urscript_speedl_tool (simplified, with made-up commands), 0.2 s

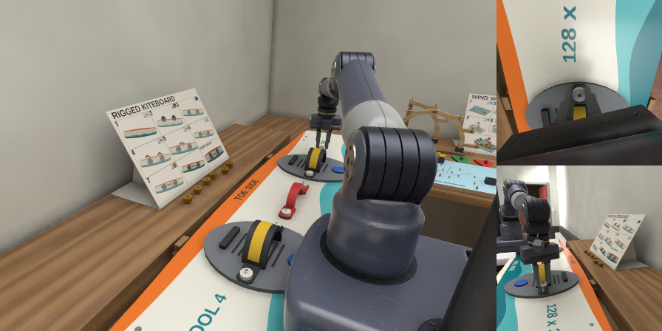R 302 410 1102, 0 100 0, 99 0 -11, 23. Base. Camera 477, 1 42 91, 100 -3 0

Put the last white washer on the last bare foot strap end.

speedl(in_tool([-0.019, -0.006, 0.007, 0.00, 0.00, 0.00]), a=5)
rq_move(252)
set_base([0.000, 0.000, 0.00])
